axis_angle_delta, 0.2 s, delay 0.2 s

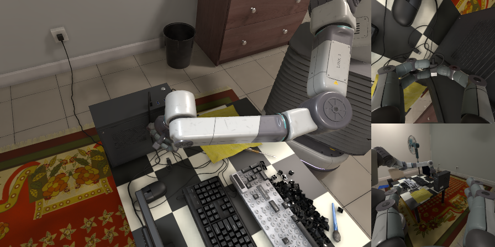R 651 -38 489, -28 96 -7, 96 28 3, 126, tips 0 -75 146, 12 74 147, -12 74 147. L 449 744 157, 31 -1 -95, 95 4 31, 11, tips 0 15 130, 12 -14 130, -12 -12 131. Camera 170 1085 839, 29 -53 -80, -84 -54 5

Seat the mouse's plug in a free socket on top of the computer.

right position: 0.0 0.0 0.0
left position: -0.5 -0.4 1.5; rotation: 0.84 -0.47 -0.27 11.9; gripper: 0.0; thumb: 0.0 -0.7 -0.4; index: 0.0 0.5 -0.2; middle: 0.0 0.7 -0.3
